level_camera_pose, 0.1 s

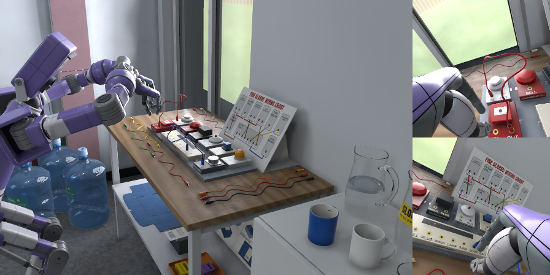R -230 538 1699, 8 100 5, 98 -9 16, 6, tips 15 31 125, 15 62 125, 6 43 74, -10 40 66. L -286 559 1993, 18 98 -7, -69 7 -72, 7, tips 15 -31 124, 15 -62 125, 6 -43 74, -10 -40 66. Base. Camera 1552, 0 36 93, 100 -1 0
R443635675508600505598491516006t500500500i500500500m500500500r500500500 L429640748518598493431507428007t500500500i500500500m500500500r500500500 B500500500

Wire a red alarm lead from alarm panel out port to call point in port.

R450635663511599493598491520007i500501500 L429642744513599499430509429006t500500501i500499500r500499499
